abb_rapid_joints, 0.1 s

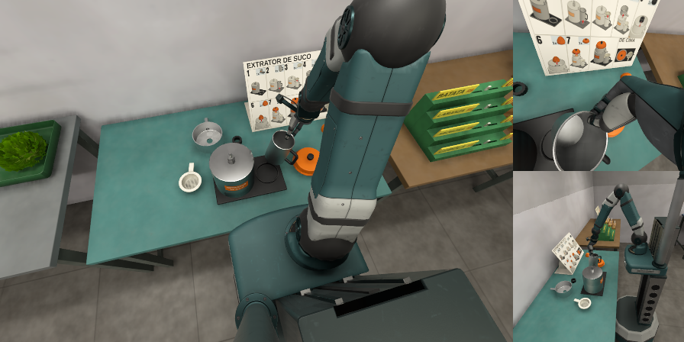R joints 17 21 131 12 37, 452 -84 177, -13 42 -90, 60 -68 -41, 0, tips 15 33 124, 18 46 124, 4 46 124. Torso joints 676. Base. Head -14 63. Camera 1 157 848, 44 -11 -89, -25 -97 0
MoveAbsJ [16.7,20.8,131.3,12.4,37.1], vmax, fine, tool0;
g_MoveTo 0.0;
Set_thumb [14.7,33.5,124.0];
Set_index [18.4,46.1,124.0];
Set_middle [4.4,46.2,124.2];
Set_torso [676.4];
Set_base [0.0,0.0,0.0];
Set_head [-14.2,62.9];

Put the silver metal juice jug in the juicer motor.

MoveAbsJ [11.8,20.1,132.9,10.0,27.3], vmax, fine, tool0;
Set_thumb [17.4,50.9,118.4];
Set_index [19.6,34.0,118.8];
Set_middle [4.3,42.2,121.3];
Set_base [0.1,0.0,0.0];
